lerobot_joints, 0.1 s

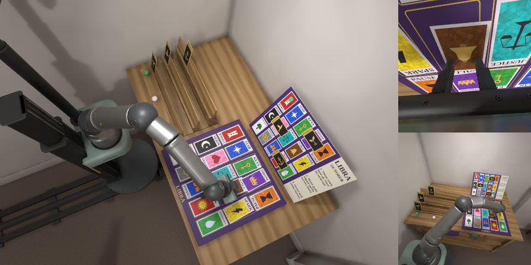R joints 38 48 -28 77 58 53 -86, 509 -513 832, 50 -3 -87, 6 100 0, 34. Torso joints 391. Camera 301 -595 1860, 16 35 -92, 91 -41 0
{"j1.pos": 38.0, "j2.pos": 48.0, "j3.pos": -28.1, "j4.pos": 77.0, "j5.pos": 58.3, "j6.pos": 53.4, "j7.pos": -85.7, "grip.pos": 31, "t1.pos": 391.1}

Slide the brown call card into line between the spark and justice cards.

{"j1.pos": 38.1, "j2.pos": 48.3, "j3.pos": -27.8, "j4.pos": 77.3, "j5.pos": 58.6, "j6.pos": 52.9, "j7.pos": -86.1, "grip.pos": 31, "t1.pos": 391.1}
